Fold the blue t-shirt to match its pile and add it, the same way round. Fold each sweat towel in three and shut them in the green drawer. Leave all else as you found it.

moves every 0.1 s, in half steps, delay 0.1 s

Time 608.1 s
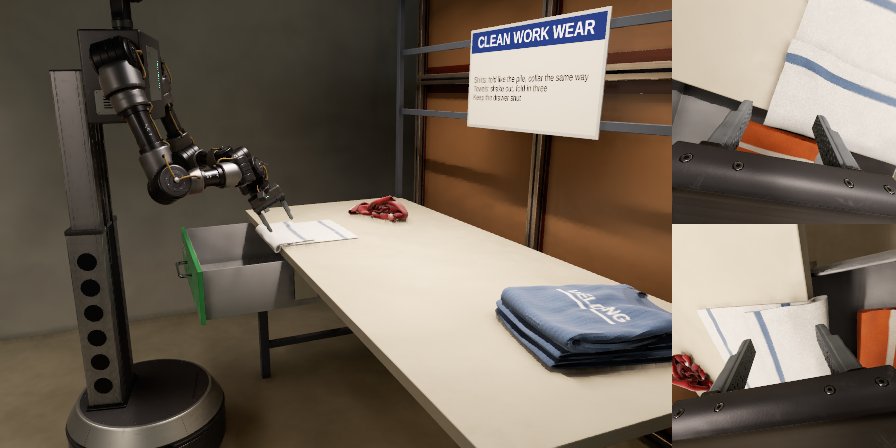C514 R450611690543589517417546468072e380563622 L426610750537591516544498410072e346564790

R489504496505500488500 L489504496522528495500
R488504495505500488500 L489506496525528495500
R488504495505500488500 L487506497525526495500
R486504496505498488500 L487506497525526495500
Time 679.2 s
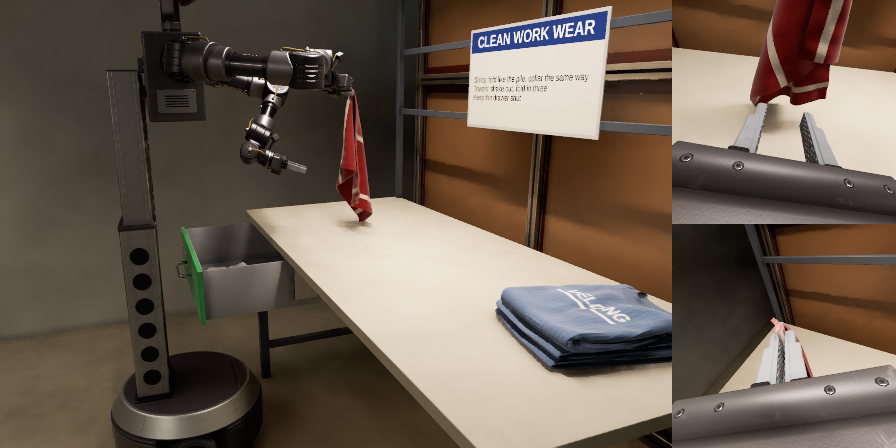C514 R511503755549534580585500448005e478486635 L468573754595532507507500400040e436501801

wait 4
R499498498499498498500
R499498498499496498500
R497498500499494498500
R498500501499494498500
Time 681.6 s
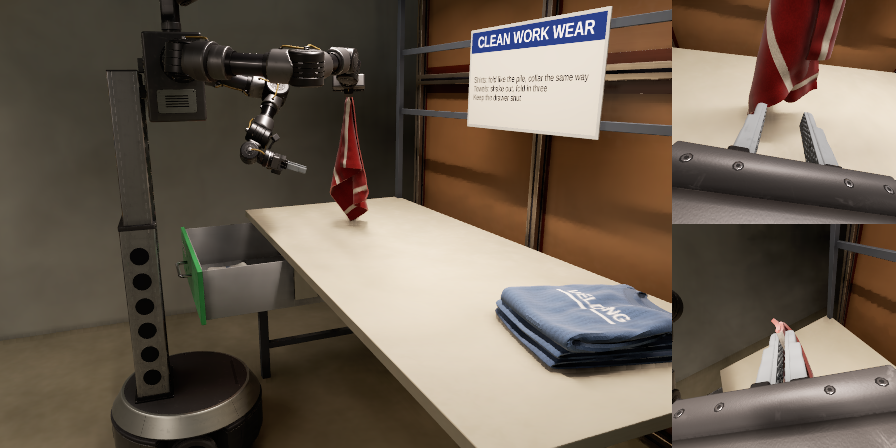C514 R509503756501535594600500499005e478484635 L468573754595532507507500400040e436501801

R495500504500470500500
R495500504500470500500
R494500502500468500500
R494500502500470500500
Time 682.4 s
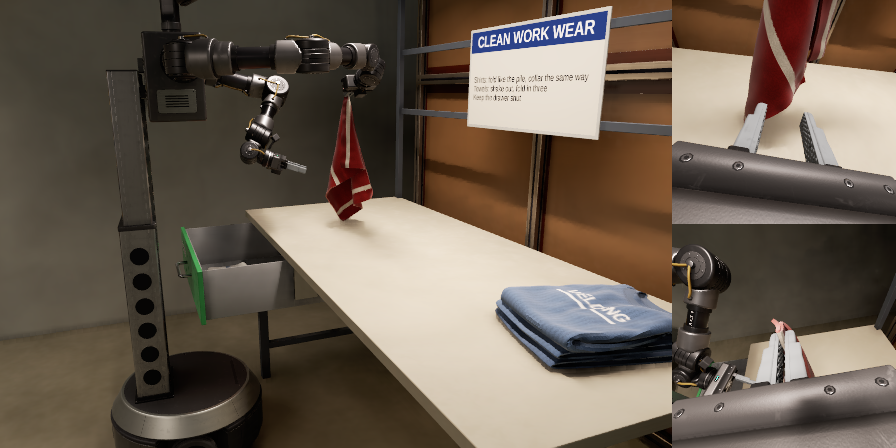C514 R507504757459534585590499543005e481476652 L468573754595532507507500400040e436501801

R494500502500472500500
R494500502500472500500
R495500504500474500500
R495498504500476500500
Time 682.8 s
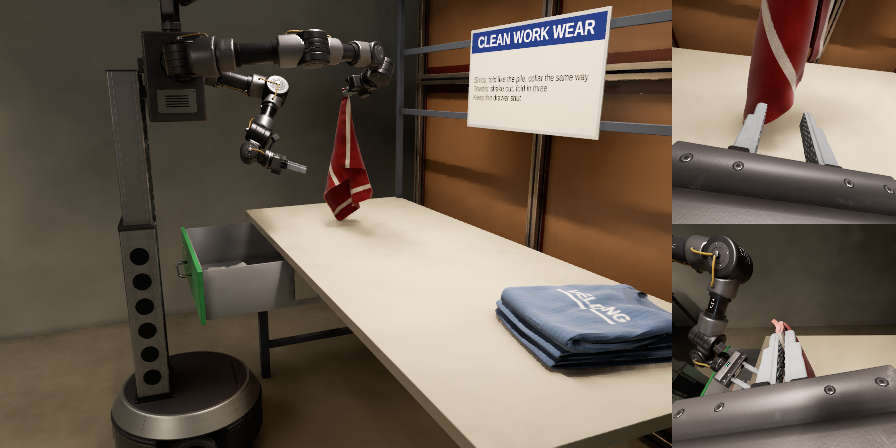C514 R506504758443534575580499561005e481470667 L468573754595532507507500400040e436501801

R495500504500476500500
R495500504500476500500
R497500505501478502500
R494500502500482500500
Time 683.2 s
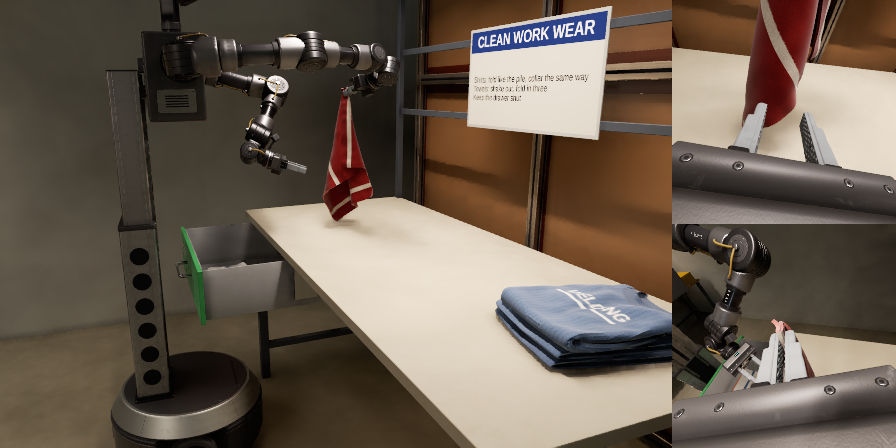C514 R506504758432534565569499573005e478471684 L468573754595532507507500400040e436501801

R492500499500486500500
R492500496500490500500e487540531 L499500498e499500498
Re493528514 Le499500498
hold
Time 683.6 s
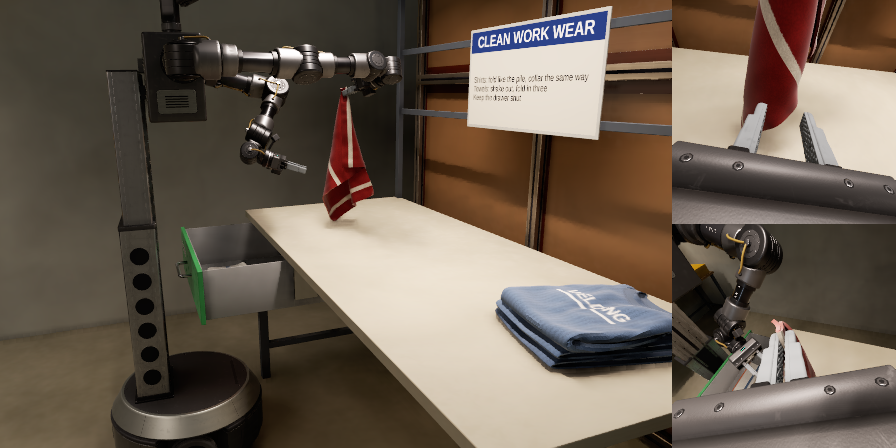C514 R505504758427535558562499579005e473480696 L467574754595532507507500400040e436501801

R496498498501498502500
R494500499
R493498501500496500500e504492489
Re509490480
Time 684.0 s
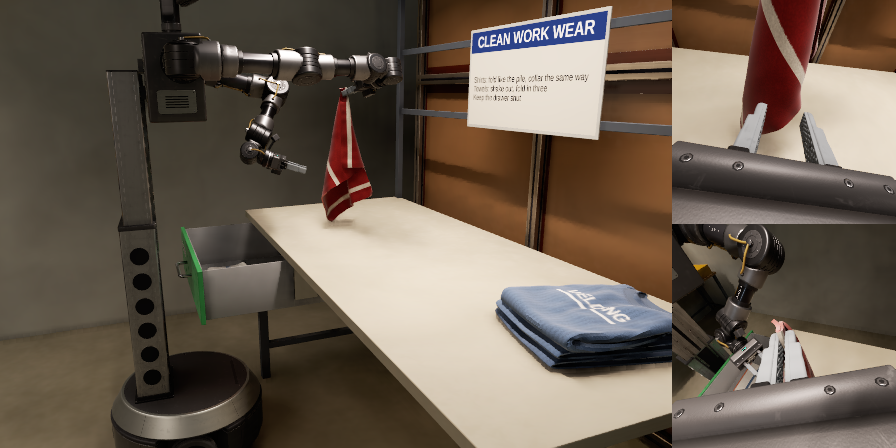C514 R504504758426534558561499579005e473481696 L467573754595532507507500400040e436501801

R497498497e506490485
Re502496490
hold
hold
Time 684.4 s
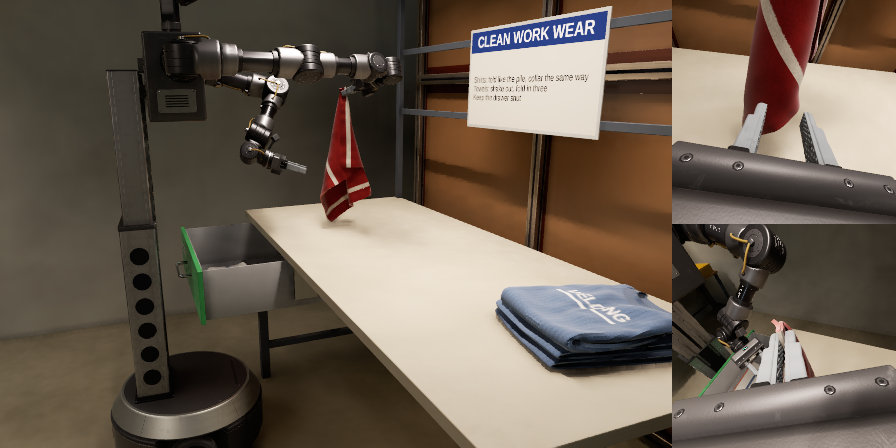C514 R504504758425535557561499580005e474479694 L467573754595532507507500400040e436501800

hold
hold
hold
hold
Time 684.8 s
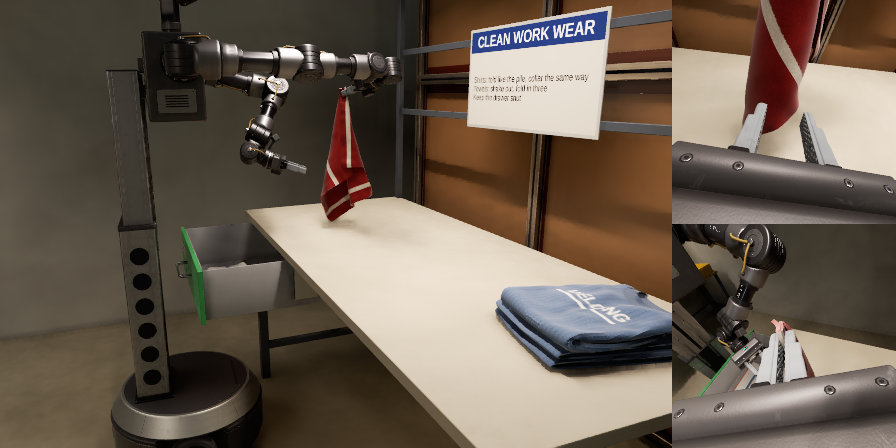C514 R504504758425535557561499580005e474480694 L467573754595532507507500400040e436501800

hold
hold
hold
hold
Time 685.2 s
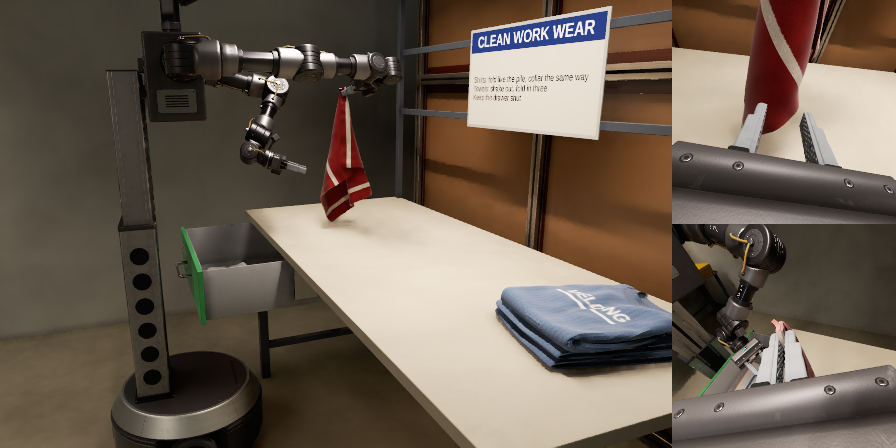C514 R504504758425535557561499580005e474480694 L467573754595532507507500400040e436501800

hold
hold
hold
hold
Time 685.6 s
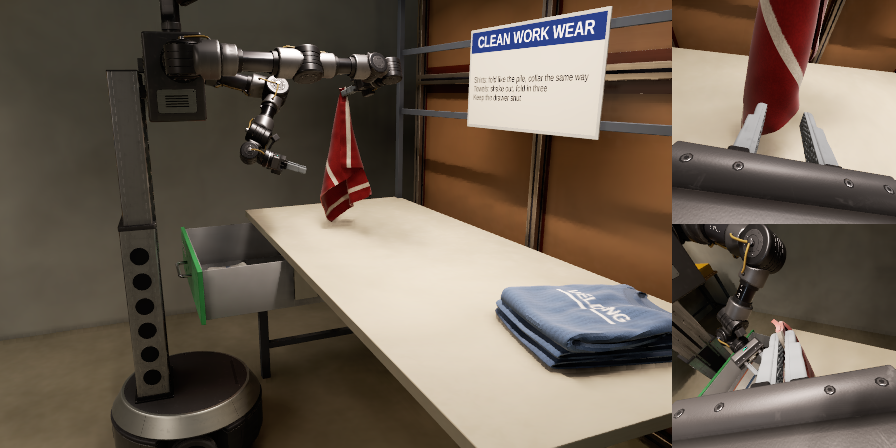C514 R504504758425535557561499580005e474480694 L467573754595532507507500400040e436501800

hold
hold
hold
hold
hold
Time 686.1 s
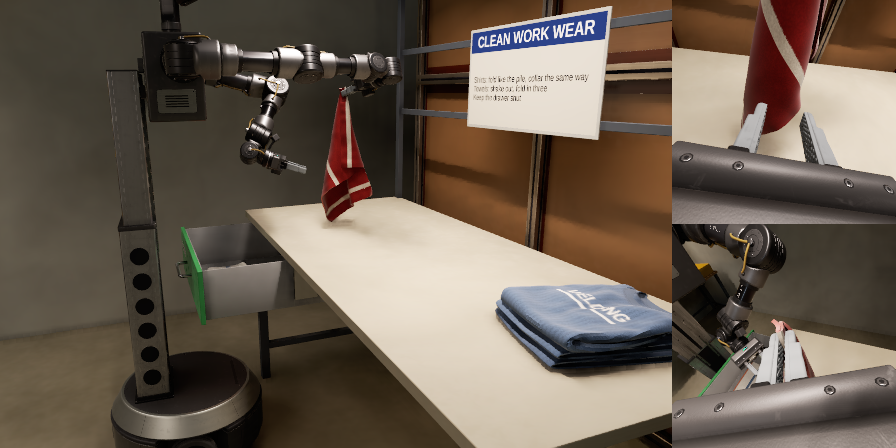C514 R504504758425535557561499580005e474480694 L467573754595532507507500400040e436501800

hold
hold
hold
hold
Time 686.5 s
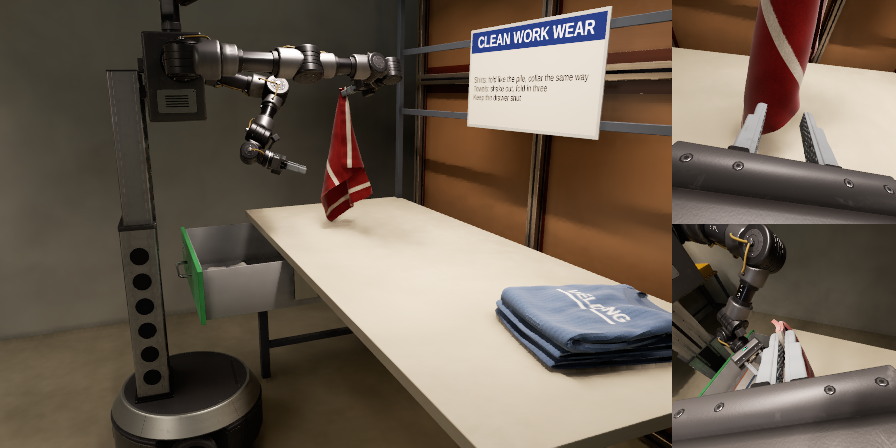C514 R504504758425535557561499580005e474480694 L467573754595532507507500400040e436501800

hold
hold
hold
hold
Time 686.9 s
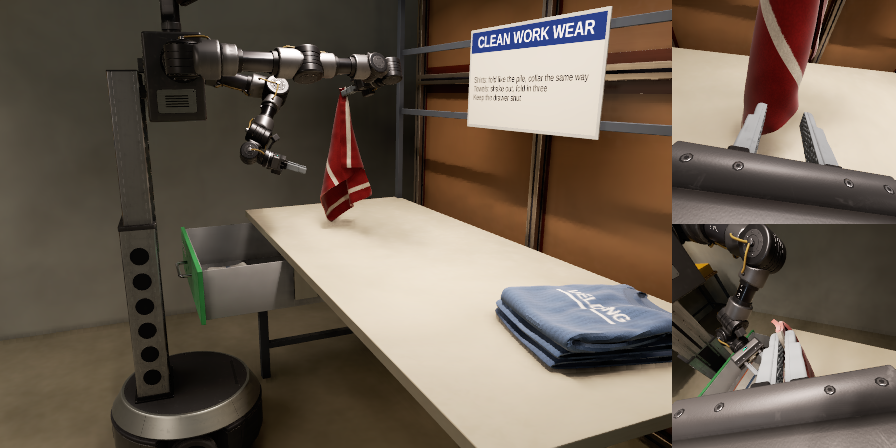C514 R504504758425535557561499580005e474480694 L467573754595532507507500400040e436501800

hold
hold
hold
hold
L512492493500500500496
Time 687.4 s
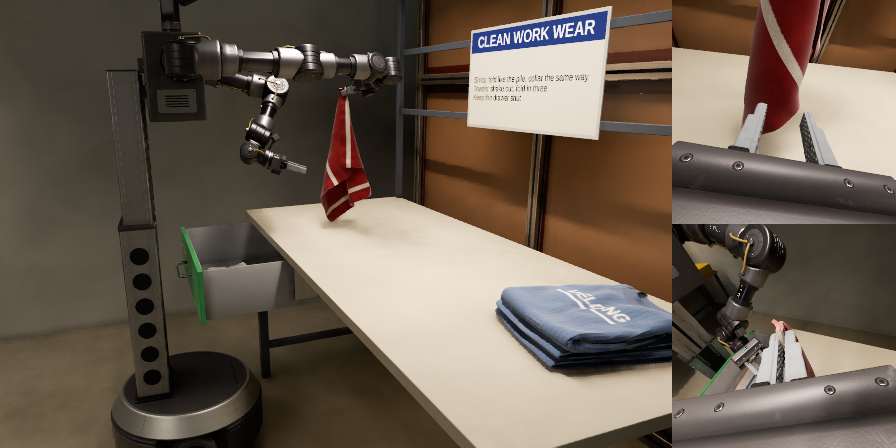C514 R504504758425535557561499580005e474480694 L467573754595532507507500400040e436501800

L526484484502502499500
L533480480
L532482479500504500500
L532482479
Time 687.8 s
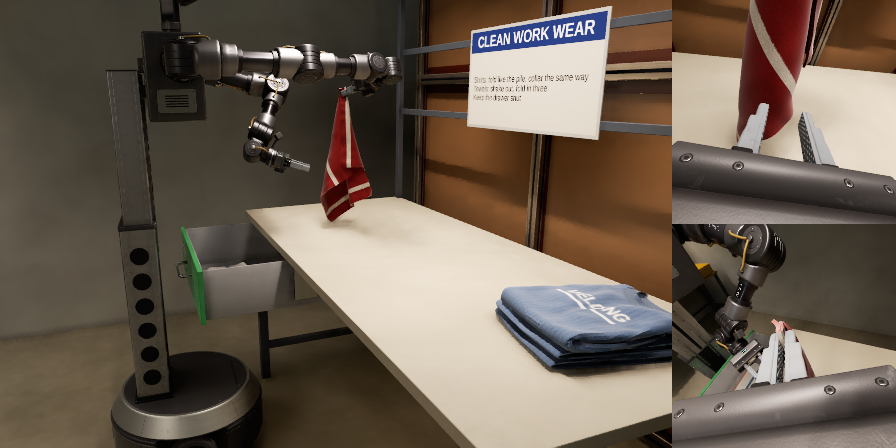C514 R504504758425535557561499580005e474480694 L472571751595531506507500400036e437499800

L532482479500504500500
L530482480
L532480479
L532482479500502500500
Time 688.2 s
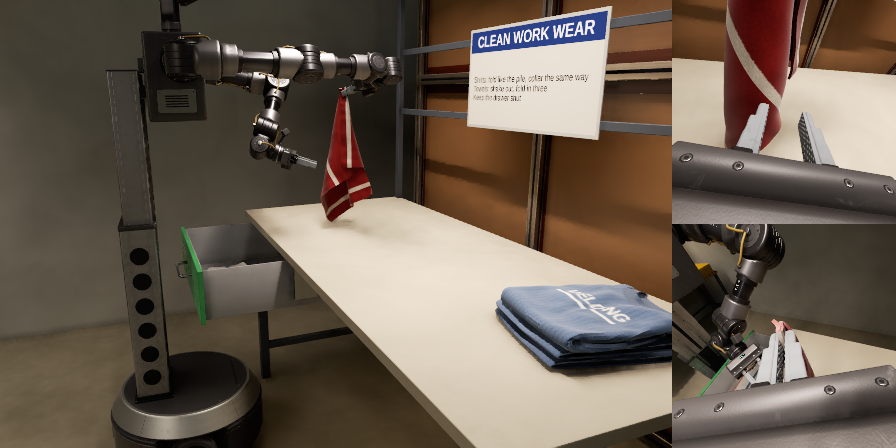C514 R504504758425535557561499580005e474480694 L479567747595531504504500400036e437496799

L529482481500504500500
L518488488
hold
hold
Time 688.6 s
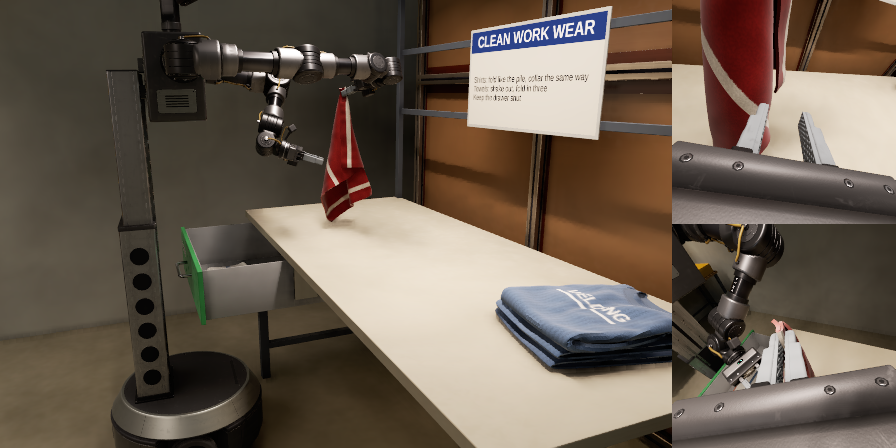C514 R504504758425535557561499580005e474480694 L484564744595531503503500400036e438494798

hold
hold
hold
hold
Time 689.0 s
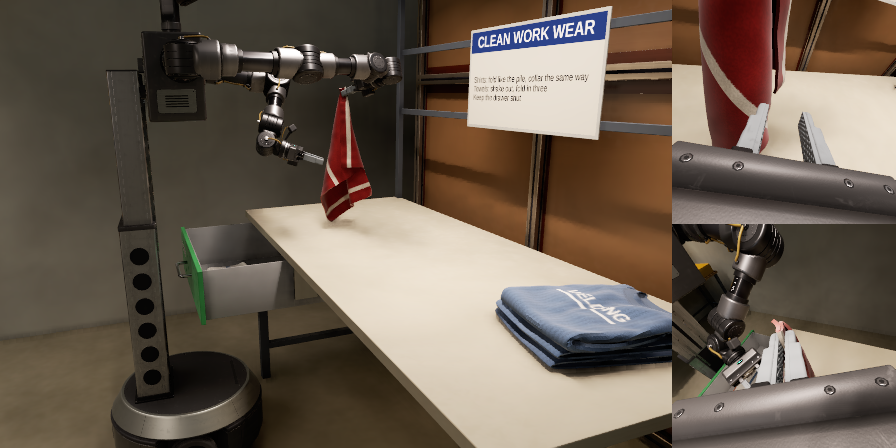C514 R504504758425535557561499580005e474480694 L484564744595531503503500400036e438494798

L502500499500500500520
L506506495500494500500
L511514488500490500500
L514520486500486500500
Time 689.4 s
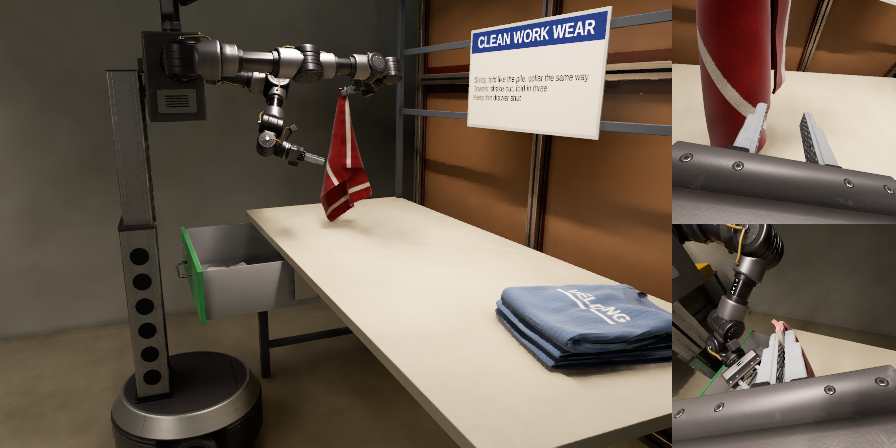C514 R504504758425535557561499580005e474480694 L485565743595531505505500400048e438496798

L517518483500486497500
L517518483500486497500
L516516482499488498500
L514516483500488500500
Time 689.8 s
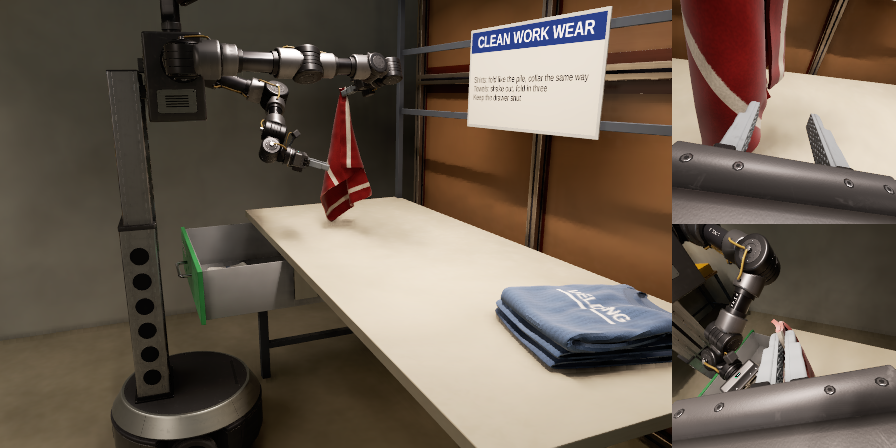C514 R504504758425535557561499580005e474480694 L489569739594530515515500401056e436506794

L513518484500486500500
L514518483500486500500
L516516484499488498500
L523512494500494497500
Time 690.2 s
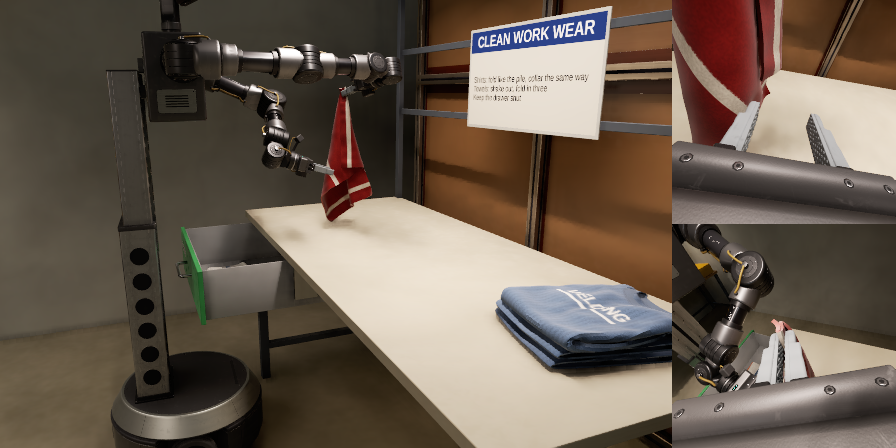C514 R504504758425535557561499580005e474480694 L493572736592530524525500403056e433513788

L528508503
L533504509
L533504509500500497500
L535504510
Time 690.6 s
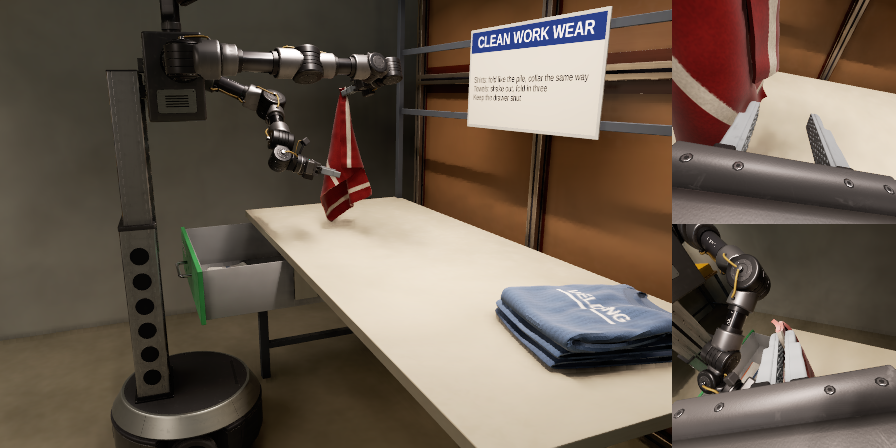C514 R504504758425535557561499580005e474480694 L498574736592529525527500404056e433514784

L532506510
L532506507
L532504507
L533504509502500499500e503492482
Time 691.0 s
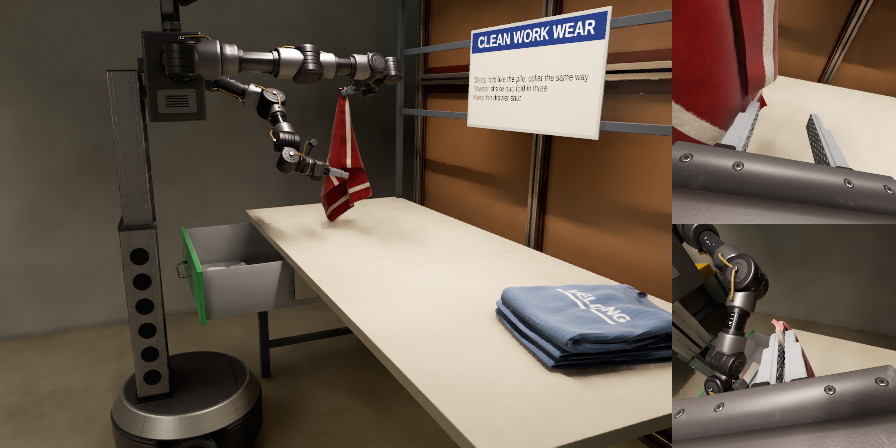C514 R504504758425535557561499580005e474480694 L506576738593528526527500404056e434513782

L530504511
L516502513
L503502516
L495500519
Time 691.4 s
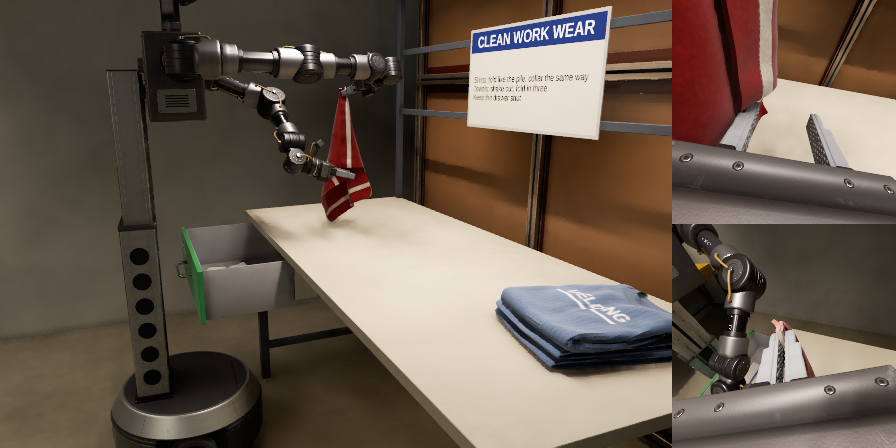C514 R504504758425534557561499580005e474480694 L511576741593527526527500404056e434512779

L494498521499500498500
L492498525
L490498526
L494500518
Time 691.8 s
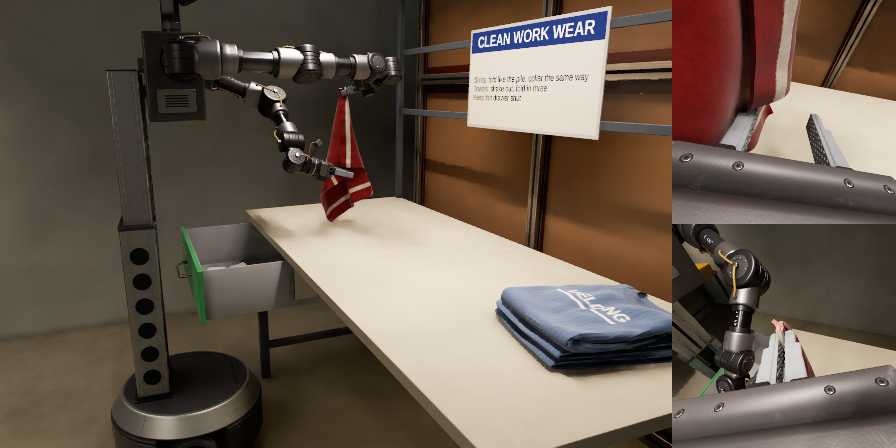C514 R504504758425535557561499580005e474480694 L509576745593527526527500404056e435511784

hold
hold
L499498498
hold
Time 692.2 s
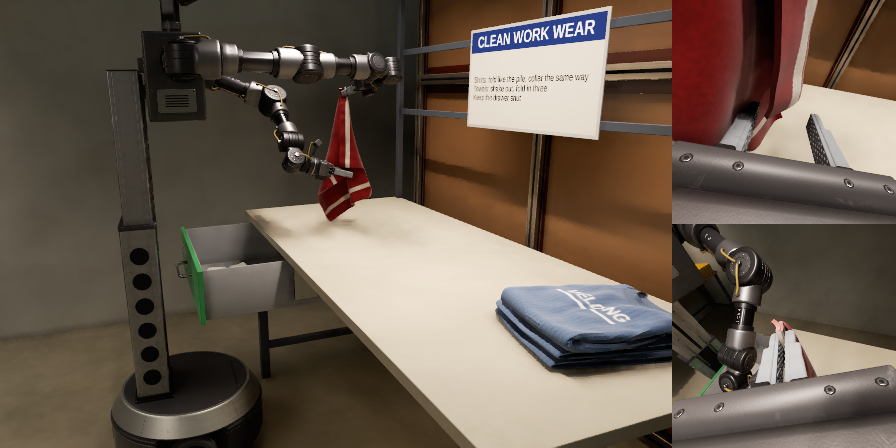C514 R504504758425535557561499580005e474480694 L509576747593527526527500404056e435510786

hold
hold
hold
hold
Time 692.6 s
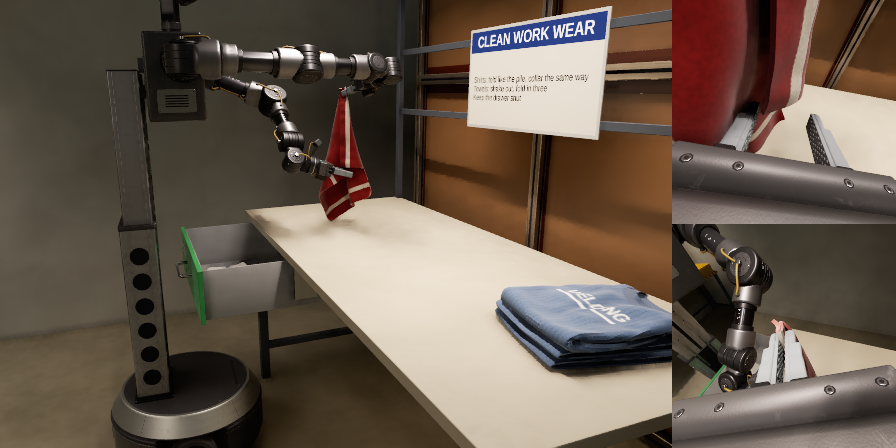C514 R504504758425535557561499580005e474480694 L509576747593527526527500404056e435510786

hold
hold
hold
hold
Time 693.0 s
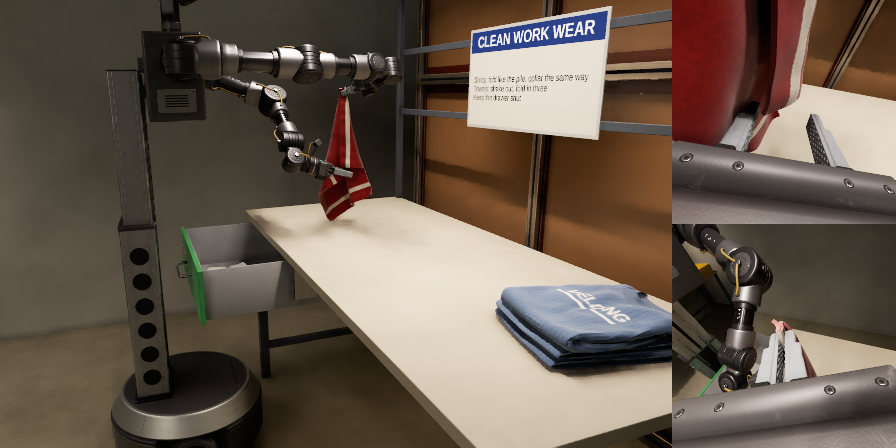C514 R504504758425535557561499580005e474480694 L509576747593527526527500404056e435510786

hold
hold
hold
hold
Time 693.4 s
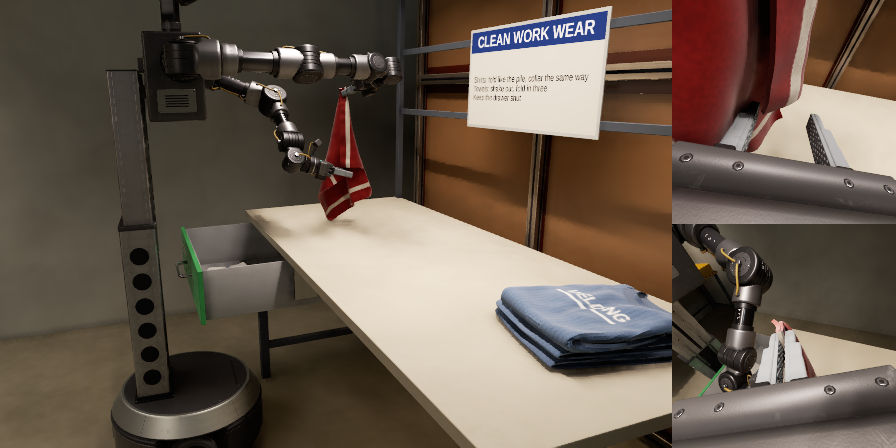C514 R504504758425535557561499580005e474480694 L509576747593527526527500404056e435510786

hold
hold
hold
hold
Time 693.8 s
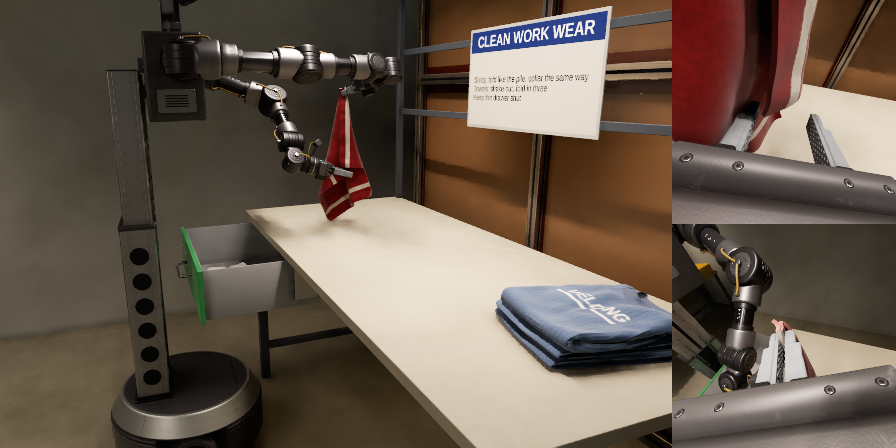C514 R504504758425535557561499580005e474480694 L509576747593527526527500404056e435510786

hold
hold
hold
hold
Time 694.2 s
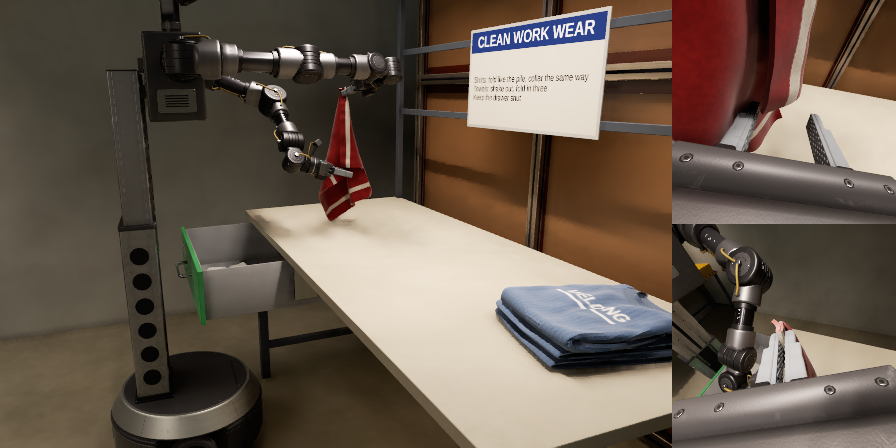C514 R504504758425535557561499580005e474480694 L509576747593527526527500404056e435510786

hold
hold
hold
hold
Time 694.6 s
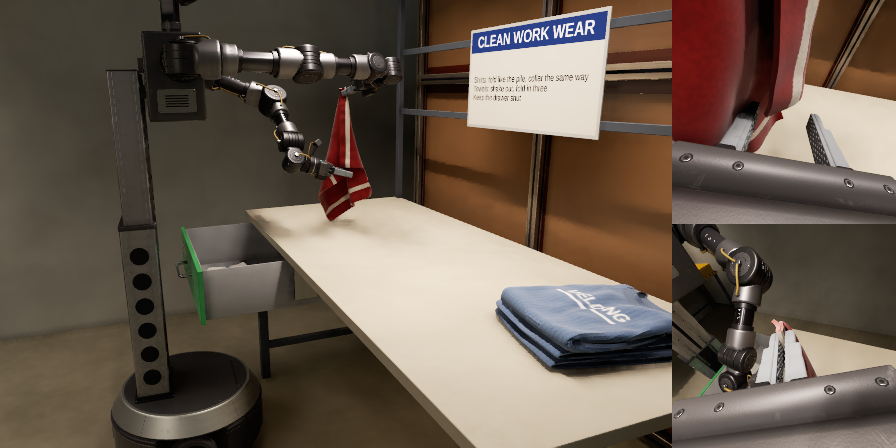C514 R504504758425535557561499580005e474480694 L509576747593527526527500404056e435510786

hold
hold
hold
L494496508
L486490514
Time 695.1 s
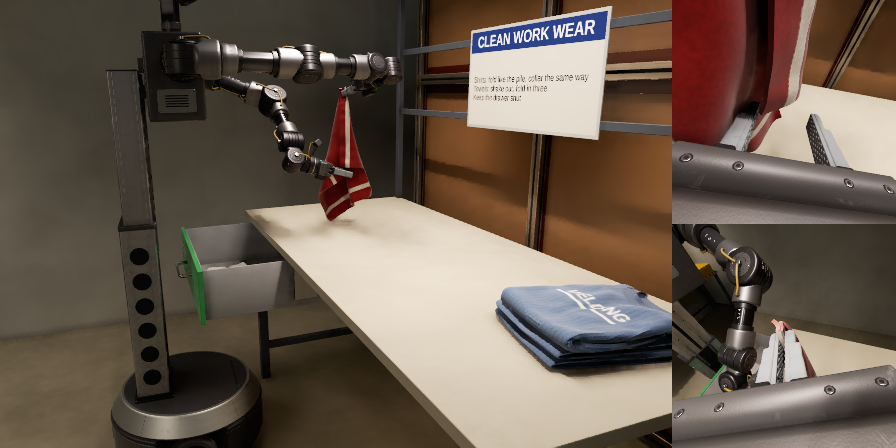C514 R504504758425535557561499580005e474480694 L509576747593527526527500404056e435510786

L487482513
L492478506
L497476500
L497474500
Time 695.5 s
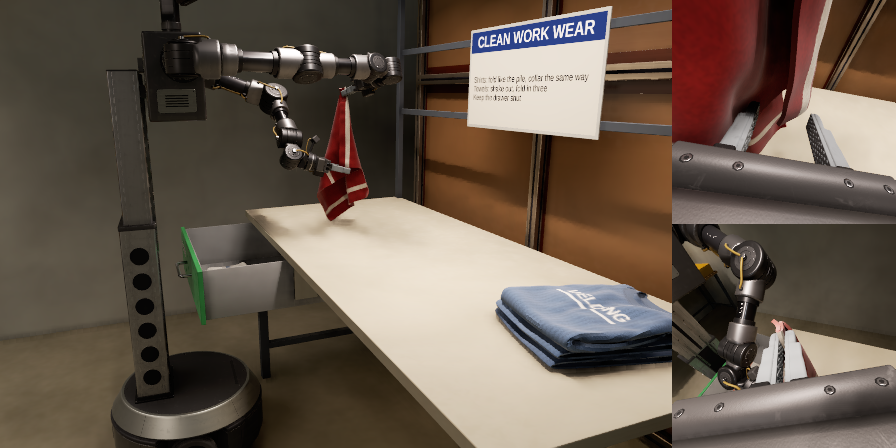C514 R504504758425535557561499580005e474480694 L507572749593527526527500404056e435508790

L497474500
L497476500
L497486500
L498494501
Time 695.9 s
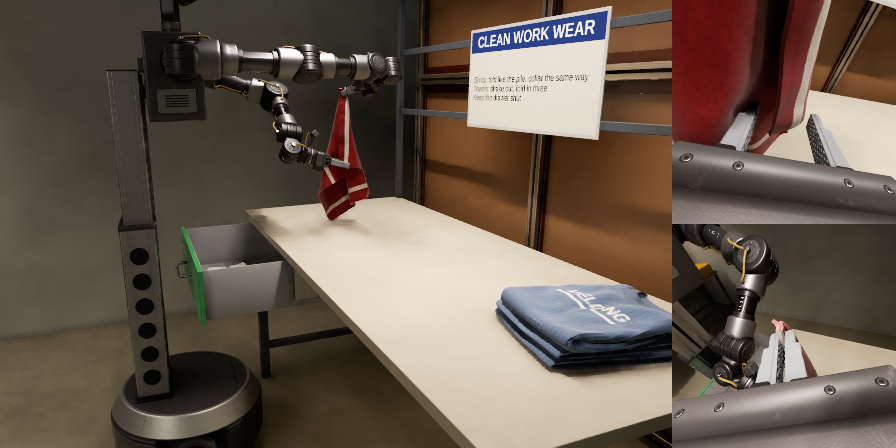C514 R504504758425534557561499580005e474480694 L506567749593527526527500404056e436506793

hold
hold
hold
hold
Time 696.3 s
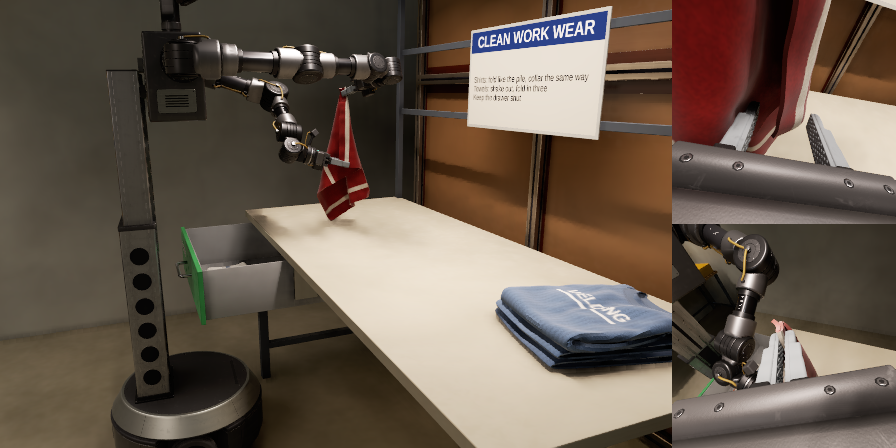C514 R504504758425535557561499580005e474480694 L506567749593527526527500404056e436506793

hold
hold
hold
hold
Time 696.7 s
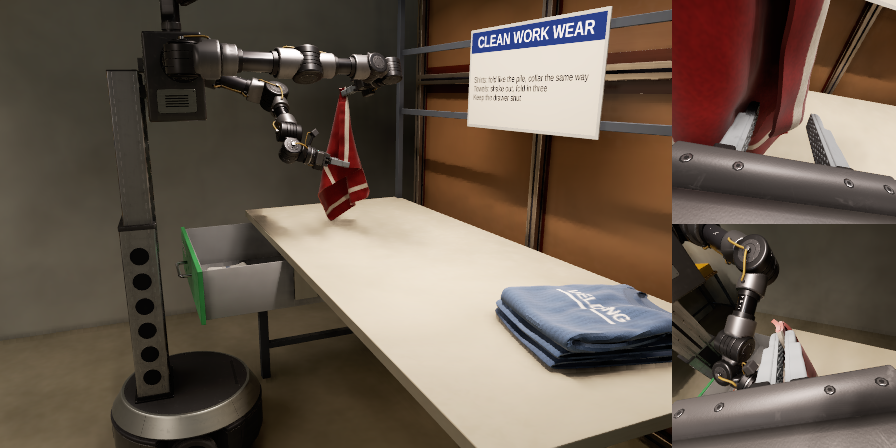C514 R504504758425535557561499580005e474480694 L506567749593527526527500404056e436506793

hold
hold
hold
hold
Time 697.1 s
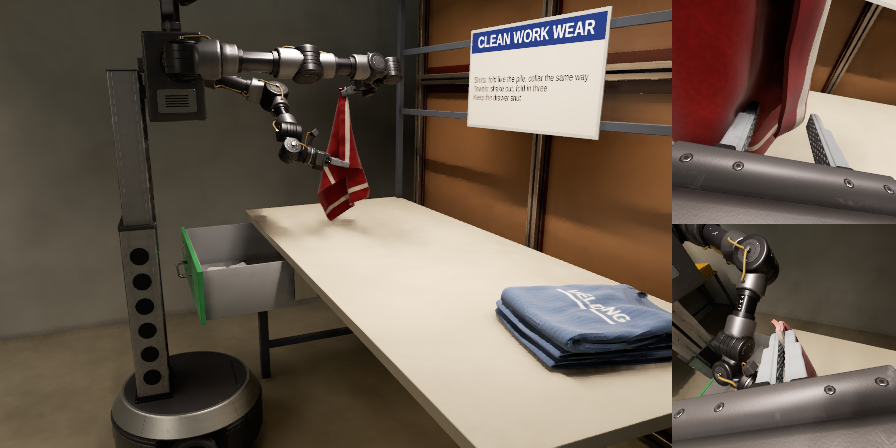C514 R504504758425535557561499580005e474480694 L506567749593527526527500404056e436506793

hold
hold
hold
hold
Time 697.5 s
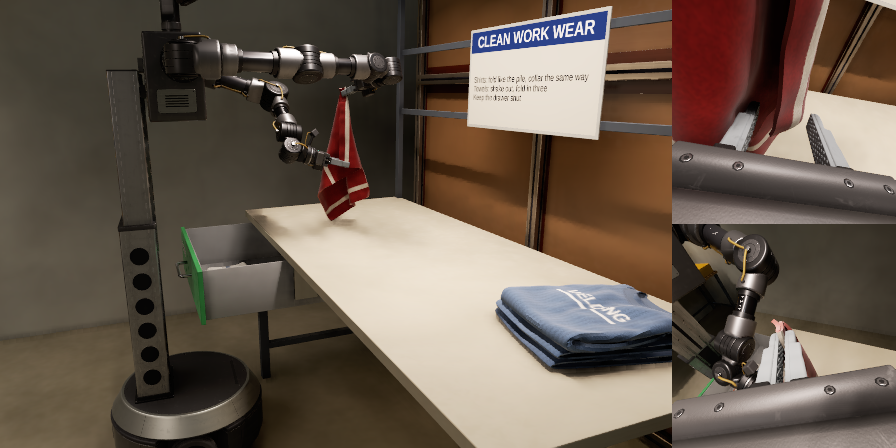C514 R504504758425535557561499580005e474480694 L506567749593527526527500404056e436506793

hold
hold
hold
hold
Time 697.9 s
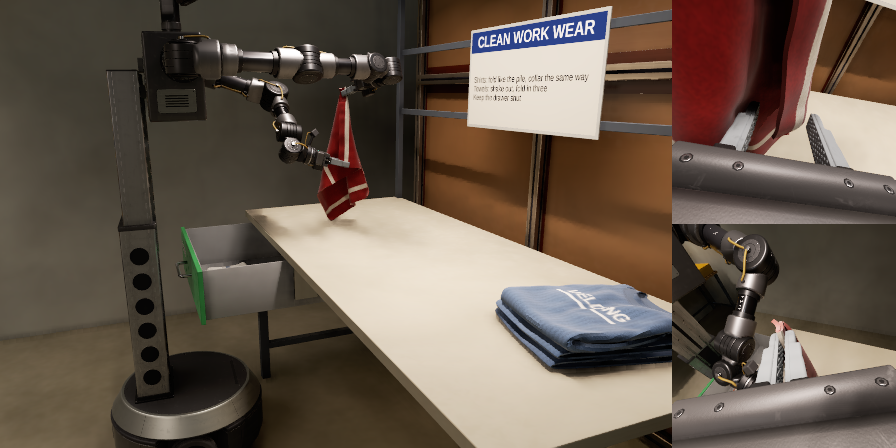C514 R504504758425535557561499580005e474480694 L506567749593527526527500404056e436506793

L499500498501500502484
L497500497501500502468
L499500496500500500500
L499500496499500498465
L499500496
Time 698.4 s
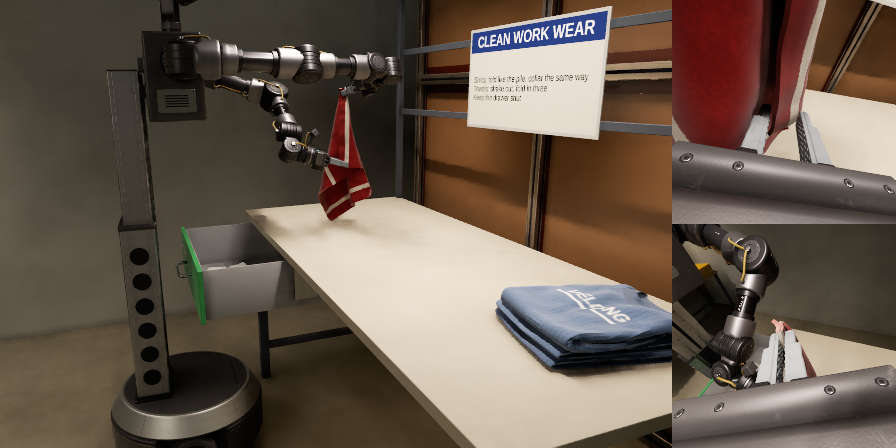C514 R504504758425535557561499580005e474480694 L506567748593527526527500404024e436506793

L499500496
hold
hold
L497498500500500500495
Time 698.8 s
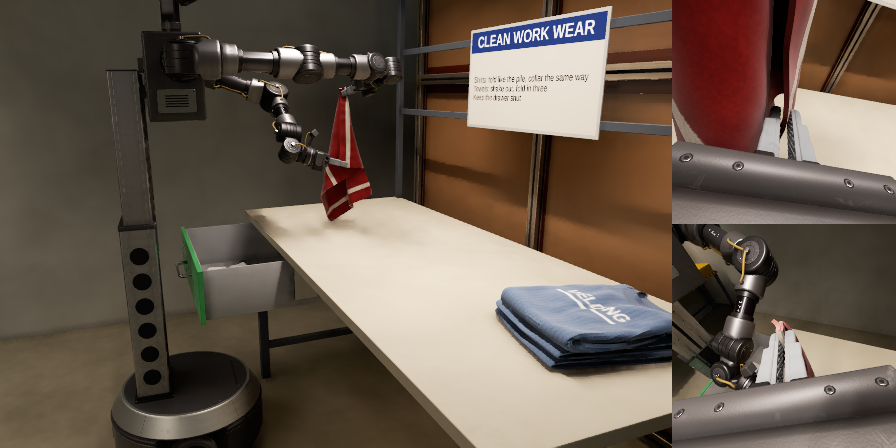C514 R504504758425535557561499580005e474480694 L506567748593527526527500404010e436506792

L497498500500500500495
L500500500
hold
hold
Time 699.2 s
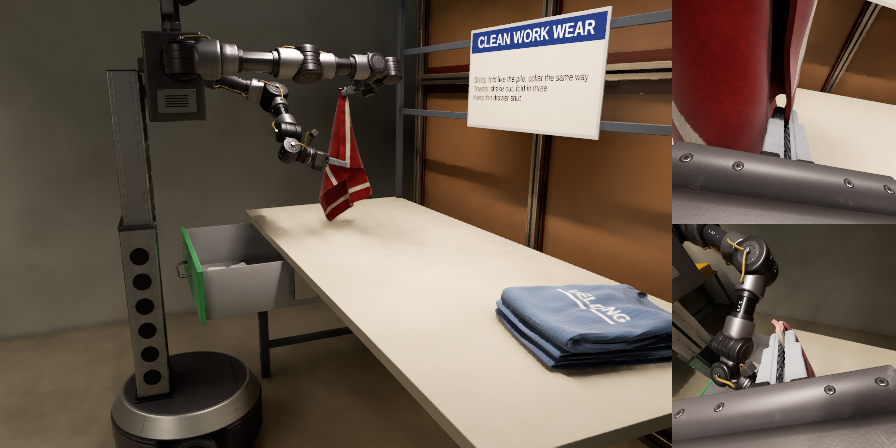C514 R504504758425535557561499580005e474480694 L506567748593527526527500404003e436506792

hold
hold
hold
hold
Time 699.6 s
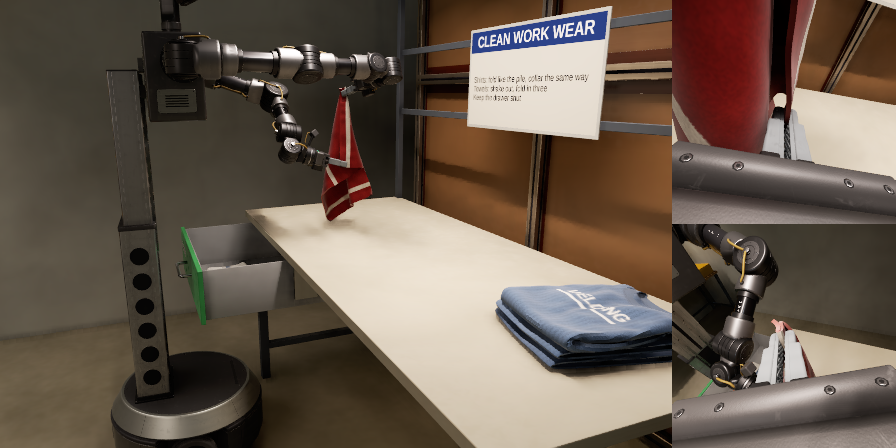C514 R504504758425535557561499580005e474480694 L506567748593527526527500404003e436506792

hold
hold
hold
hold
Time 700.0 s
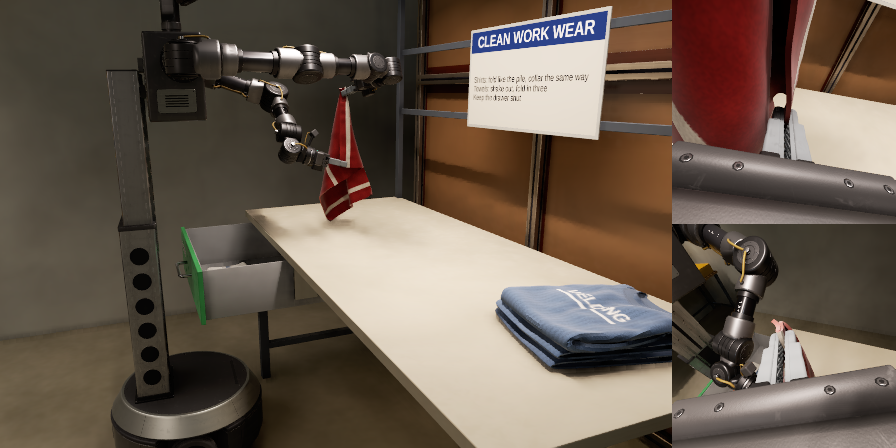C514 R504504758425535557561499580005e474480694 L506567748593527526527500404003e436506792

hold
hold
hold
hold
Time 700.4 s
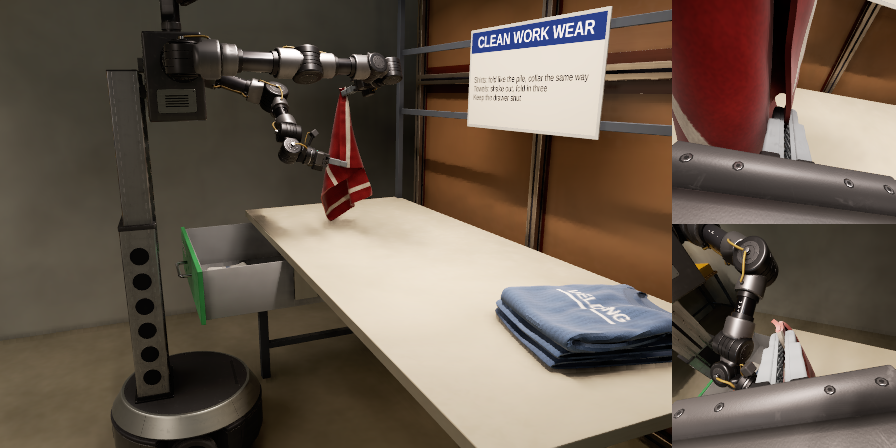C514 R504504758425535557561499580005e474480694 L506567748593527526527500404003e436506792

hold
hold
hold
hold
